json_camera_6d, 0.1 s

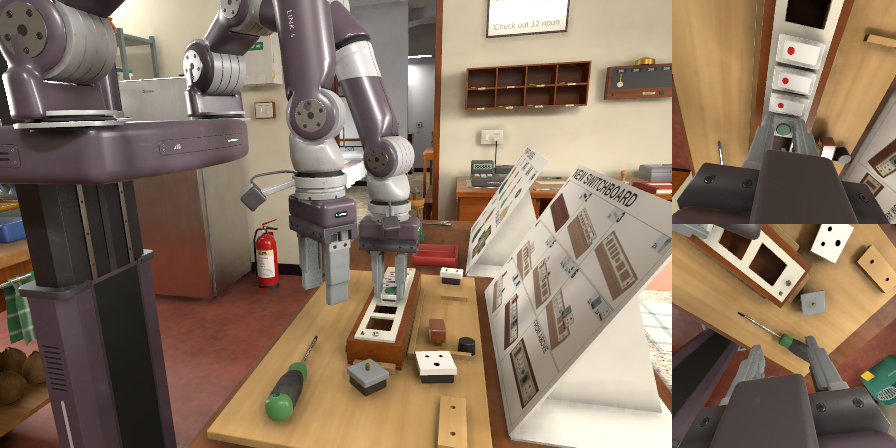R -16 84 577, 3 97 24, 53 19 -82, 55. L 92 110 735, 4 97 24, 96 3 -28, 27. Base. Camera 363, -3 -97 -24
{"right": {"position": [-0.016, 0.084, 0.577], "rotation": [0.845, -0.157, 0.510, 0.533, 0.190, -0.824], "gripper": 0.055}, "left": {"position": [0.092, 0.110, 0.735], "rotation": [0.277, -0.240, 0.931, 0.960, 0.033, -0.277], "gripper": 0.027}, "base": [0.000, 0.000, 0.000]}

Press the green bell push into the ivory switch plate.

{"right": {"position": [-0.016, 0.083, 0.577], "rotation": [0.845, -0.158, 0.510, 0.533, 0.191, -0.824], "gripper": 0.055}, "left": {"position": [0.092, 0.124, 0.738], "rotation": [0.277, -0.239, 0.931, 0.960, 0.031, -0.278], "gripper": 0.000}, "base": [0.000, 0.000, 0.000]}
